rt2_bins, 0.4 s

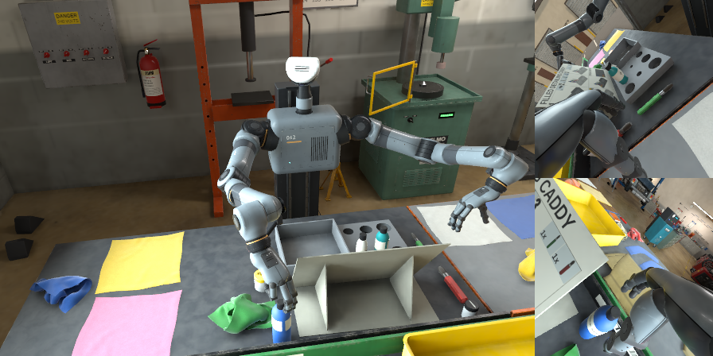R 786 -214 1006, 0 0 -100, 90 43 0, 80, tips 17 -2 124, 28 95 125, 6 95 125, -13 40 66. L 535 473 972, 14 1 -99, 0 100 1, 96, tips 17 13 122, 29 -106 123, 6 -107 125, -18 -107 121. Base. Camera 1510 -303 1782, -86 8 -50, 12 99 -4

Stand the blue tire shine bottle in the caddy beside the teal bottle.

0 129 130 125 128 128 128 43 128 128 128 128 128 128 128 128 128 128 128 128 128 128 128 128 128 128 0 128 128 128 128 128 128 128 128 128 128 128 128 128 128 128
